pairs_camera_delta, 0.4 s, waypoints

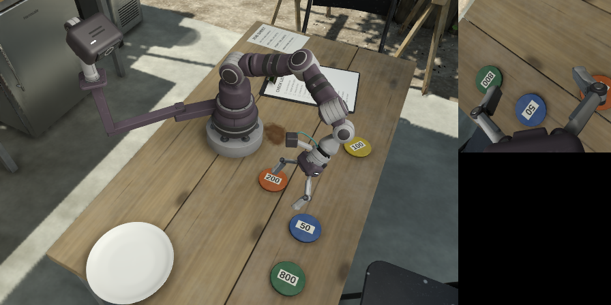R 122 85 842, -59 68 44, -36 -70 61, 92. Camera 829, -1 -65 -76

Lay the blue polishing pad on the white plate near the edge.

position x=+53 y=+51 z=+30 rotation rx=-7.3 ry=-27.3 rz=-15.9
